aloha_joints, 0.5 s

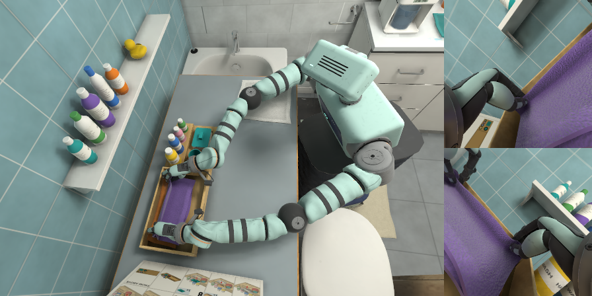R joints 113 14 -83 42 40 -63 102, 827 57 856, 59 -3 -81, 81 -4 59, 3, tips 13 34 103, 17 48 106, 3 51 104. L joints 93 39 -34 34 84 -31 -14, 894 235 857, 56 -18 -81, -77 25 -59, 3, tips 12 -29 104, 14 -42 105, 4 -47 105. Torso joints 78. Base. Camera 608 458 1693, -1 -50 -86, -97 21 -11
[1.615, 0.682, -0.588, 0.602, 1.475, -0.535, -0.252, 0.03, 0.012, -0.029, 0.104, 0.014, -0.042, 0.105, 0.004, -0.047, 0.105, 1.978, 0.241, -1.442, 0.726, 0.691, -1.101, 1.784, 0.03, 0.013, 0.034, 0.103, 0.017, 0.048, 0.106, 0.003, 0.051, 0.104, 0.078, 0.000, 0.000, 0.000]

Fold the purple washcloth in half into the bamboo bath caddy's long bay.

[1.670, 0.615, -0.529, 0.436, 1.567, -0.529, -0.451, 0.00, 0.015, -0.044, 0.099, 0.016, -0.030, 0.100, 0.004, -0.044, 0.103, 1.976, 0.213, -1.448, 0.647, 0.682, -1.041, 1.751, 0.00, 0.014, 0.042, 0.099, 0.017, 0.036, 0.101, 0.003, 0.049, 0.103, 0.078, 0.000, 0.000, 0.000]
